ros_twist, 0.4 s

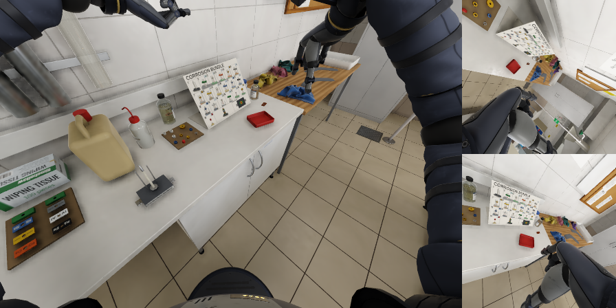R 566 -209 394, 1 0 -100, 100 0 1, 72, tips 15 -12 123, 15 106 124, 6 44 75, -10 40 67, -21 39 60. L 674 115 570, 46 -78 43, -50 17 85, 72, tips 15 12 123, 15 -106 124, 6 -44 75, -10 -40 67, -21 -39 60. Base. Camera 123 -1 562, 69 -2 -73, -3 -100 0

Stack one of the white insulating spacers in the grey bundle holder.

right_twist: {linear: {x: 0.000, y: 0.000, z: 0.000}, angular: {x: 0.00, y: 0.00, z: 0.00}}
right_gripper: {position: 0.072}
right_thumb: {thumb_x: 0.000, thumb_y: 0.000, thumb_z: 0.000}
right_index: {index_x: 0.000, index_y: 0.000, index_z: 0.000}
right_middle: {middle_x: 0.000, middle_y: 0.000, middle_z: 0.000}
right_ring: {ring_x: 0.000, ring_y: 0.000, ring_z: 0.000}
right_little: {little_x: 0.000, little_y: 0.000, little_z: 0.000}
left_twist: {linear: {x: 0.001, y: 0.000, z: 0.000}, angular: {x: 0.00, y: 0.00, z: 0.00}}
left_gripper: {position: 0.072}
left_thumb: {thumb_x: 0.000, thumb_y: 0.000, thumb_z: 0.000}
left_index: {index_x: 0.000, index_y: 0.000, index_z: 0.000}
left_middle: {middle_x: 0.000, middle_y: 0.000, middle_z: 0.000}
left_ring: {ring_x: 0.000, ring_y: 0.000, ring_z: 0.000}
left_little: {little_x: 0.000, little_y: 0.000, little_z: 0.000}
cmd_vel: {linear: {x: 0.235, y: 0.000}, angular: {z: 0.001}}
